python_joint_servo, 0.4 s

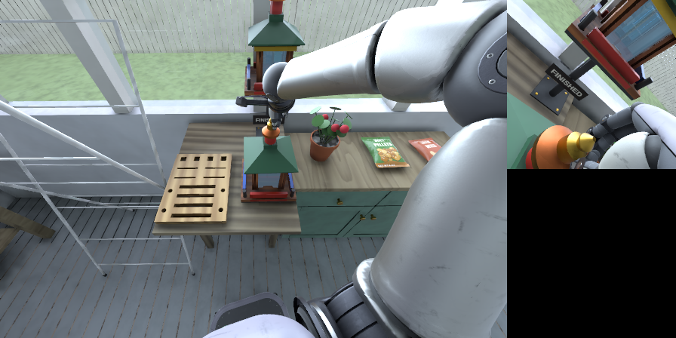R joints 159 16 11 103 -64 -41 74, 540 -208 1089, 0 -1 -100, 87 -50 1, 3, tips 13 30 102, 17 53 105, 5 40 99, -8 36 47. Torso joints 771. Base. Head -15 51. Camera 120 -26 1438, 61 -16 -78, -27 -96 0
arm.servo_j([2.777, 0.282, 0.199, 1.801, -1.125, -0.720, 1.296])
arm.gripper.move(0.003)
arm.move_thumb(0.013, 0.030, 0.102)
arm.move_index(0.017, 0.053, 0.105)
arm.move_middle(0.005, 0.040, 0.099)
arm.move_ring(-0.008, 0.036, 0.047)
torso.move(0.771)
base.move(0.000, 0.000, 0.000)
head.move(-0.269, 0.890)

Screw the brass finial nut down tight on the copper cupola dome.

arm.servo_j([2.776, 0.276, 0.201, 1.801, -1.123, -0.717, 1.300])
arm.gripper.move(0.000)
arm.move_thumb(0.021, 0.056, 0.090)
arm.move_index(0.017, 0.032, 0.097)
arm.move_middle(0.005, 0.036, 0.098)
